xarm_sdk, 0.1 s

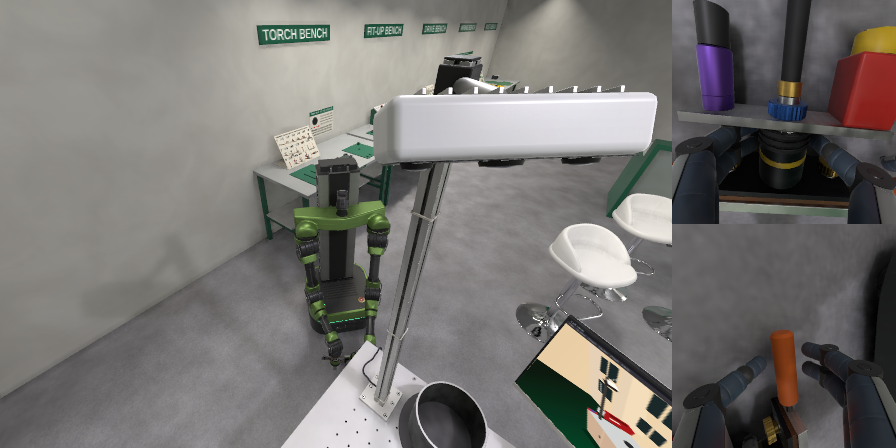R 421 -112 36, -47 5 -88, -87 13 48, 37, tips 0 -28 146, 12 27 147, -12 27 147. L 489 16 26, -8 0 -100, -13 -99 1, 54, tips 0 36 145, 12 -35 147, -12 -35 147. Base. Camera 1374 -301 1866, -79 16 -59, 19 98 1
right.set_servo_cartesian([421.1, -111.5, 35.6, 151.6, -0.9, -97.7])
right.set_gripper_position(253)
right.move_thumb(0.0, -27.6, 145.8)
right.move_index(11.5, 27.2, 146.8)
right.move_middle(-11.5, 26.7, 147.0)
left.set_servo_cartesian([489.3, 16.2, 26.3, 179.3, 4.3, -7.7])
left.set_gripper_position(362)
left.move_thumb(0.0, 36.1, 145.2)
left.move_index(11.5, -34.5, 146.6)
left.move_middle(-11.5, -34.7, 146.6)
base.move(0.0, 0.0, 0.0)

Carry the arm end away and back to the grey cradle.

right.set_servo_cartesian([420.9, -111.6, 34.2, 151.7, -0.9, -97.7])
right.set_gripper_position(250)
right.move_thumb(0.0, -27.8, 145.8)
right.move_index(11.5, 26.8, 147.2)
right.move_middle(-11.5, 26.3, 146.5)
left.set_servo_cartesian([488.7, 16.0, 24.9, 179.3, 4.2, -7.7])
left.set_gripper_position(365)
left.move_thumb(0.0, 36.4, 145.2)
left.move_index(11.5, -34.9, 146.6)
left.move_middle(-11.5, -35.1, 146.6)
base.move(0.0, -0.1, 0.0)
